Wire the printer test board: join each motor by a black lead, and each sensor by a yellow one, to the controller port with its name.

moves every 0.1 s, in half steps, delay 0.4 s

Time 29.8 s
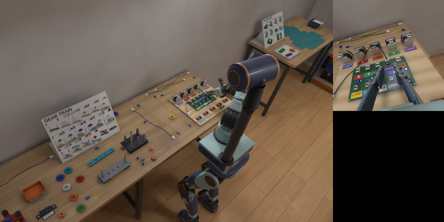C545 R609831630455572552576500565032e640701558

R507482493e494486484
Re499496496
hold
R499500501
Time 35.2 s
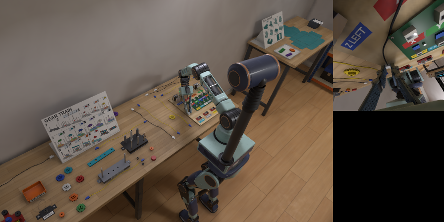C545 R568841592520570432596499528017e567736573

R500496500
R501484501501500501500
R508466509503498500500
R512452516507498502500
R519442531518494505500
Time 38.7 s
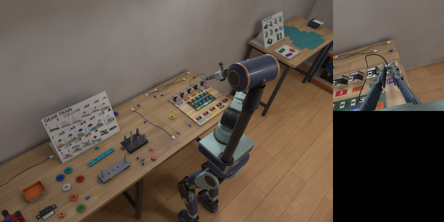C545 R612824670454571553575500566016e646716567

R500508500
R500506500
R500508500
R501510499
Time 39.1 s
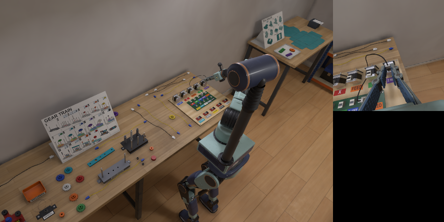C545 R611827671454573551575500567016e644718569

R501512499
R501516499
hold
hold
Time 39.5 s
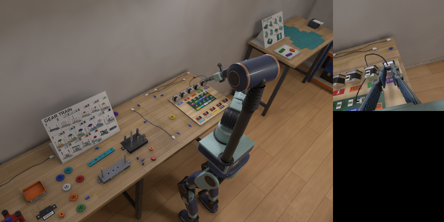C545 R611828671454572551574500567016e644719569

R501520499499502499500
R500526497
R500530497
R500532497
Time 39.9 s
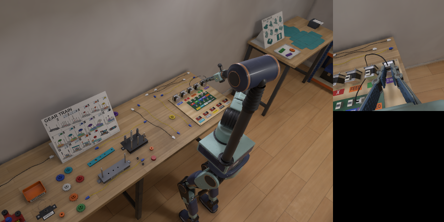C545 R611828671453572552574500567016e645720569

R501530499
hold
R500516497
R500508497
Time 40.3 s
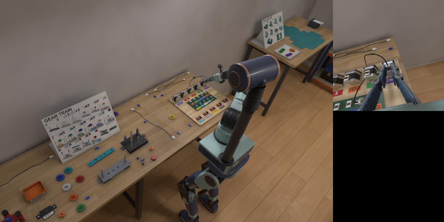C545 R611830671454571553575499566016e647721568

R500502497
R500498497
R500496497
hold
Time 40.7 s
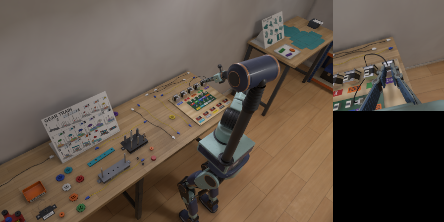C545 R611830671454571553575500566016e647721569

R500496497500498500500
hold
R500498497500500500510
hold
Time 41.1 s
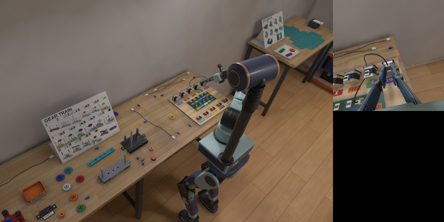C545 R611830671454572552575500566016e645720569

R500500500
hold
R500502500
R506496495
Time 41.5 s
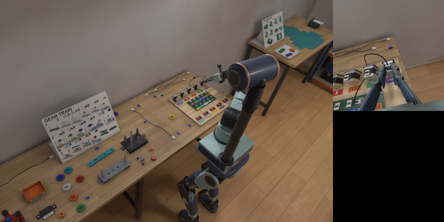C545 R611829670455572552575500566026e645720569

R512492487
R520484477
R526476466496500498506
R533460452492500494500
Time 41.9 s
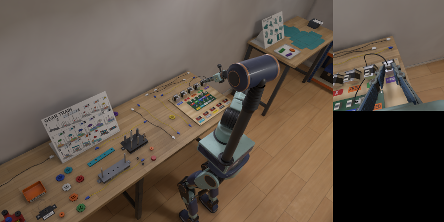C545 R611830670454572552575500566026e645720569

R530448438487500488500
R530438428481498482500
R527434428477498480500
R522446443480500483500
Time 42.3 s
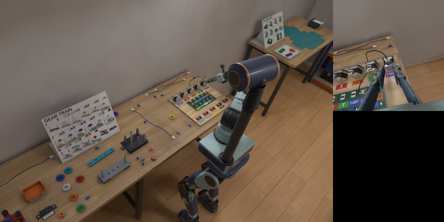C545 R616825664455574551575500566028e647715565

R516464461485500489500
R508484482
hold
R500500500499500499500
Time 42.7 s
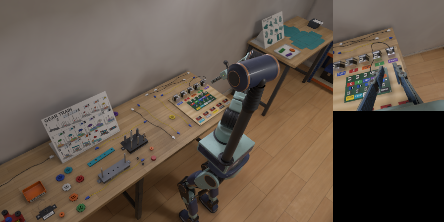C545 R622811650465584541575500566032e637697556

hold
hold
R497492500
R494480502
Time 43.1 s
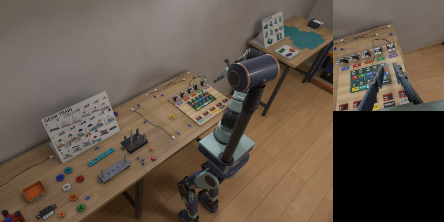C545 R624808646468587537575500566032e631692553

R488462505
R484446506500498500500
R483434505499490499500
R486428505497482497500
